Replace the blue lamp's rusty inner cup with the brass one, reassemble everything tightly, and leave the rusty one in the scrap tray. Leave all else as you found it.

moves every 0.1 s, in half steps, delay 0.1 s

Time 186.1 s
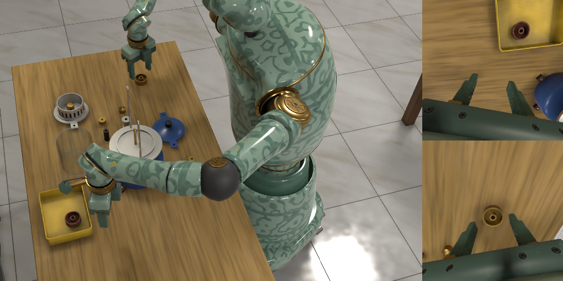C549 R455828611500600500571500571060e483754675 L449806451499600500501500600055e519739431

L582446460500486498500
L585446459501486496500
L585444459501486496500
L584444461500486498500
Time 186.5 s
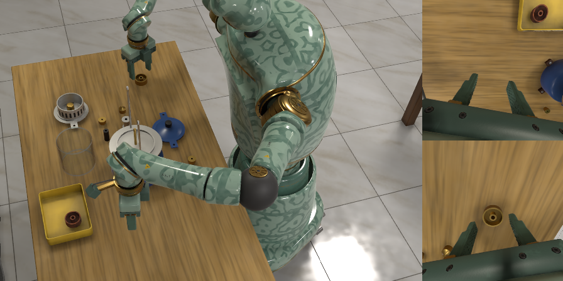C549 R455828611500600500571500571060e483754675 L468794442499600500490500600055e539735423

L584446461500484498500e583518481
L585446459500484498500e578530484
L585448457500486498500e571534489
L582450460500486498500e564532493
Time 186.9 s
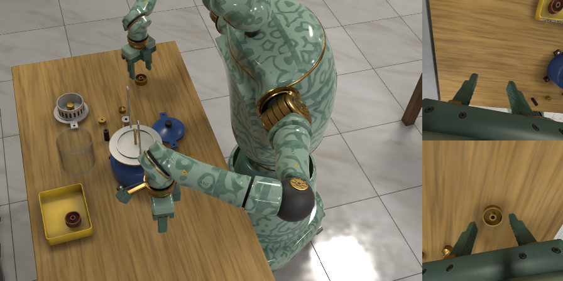C549 R456828611500600500571500571060e483754675 L489780432499600500478499597055e562741418

L569460466498488498500e551528497
L556472474498492498500e535520500
L529486485e518512499
L509494496500498498500
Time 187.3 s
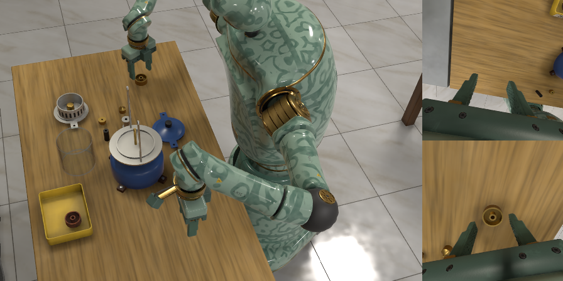C549 R456828611500600500571500571060e483754675 L502773426498600500471500596055e570745417

hold
hold
hold
hold
